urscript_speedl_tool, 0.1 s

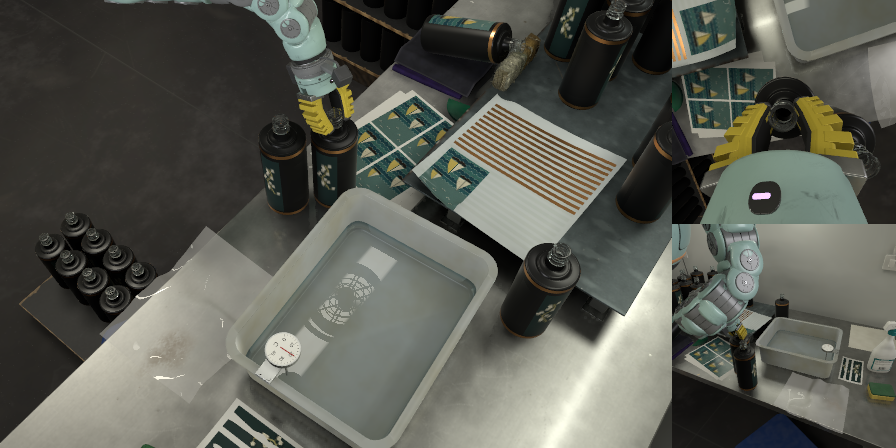R -2 811 755, 31 91 -28, -68 0 -73, 23. Camera 1023, 0 83 55, 100 0 0

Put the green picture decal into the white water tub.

speedl(in_tool([0.012, -0.004, -0.019, 0.00, 0.00, 0.00]), a=5)
rq_move(250)
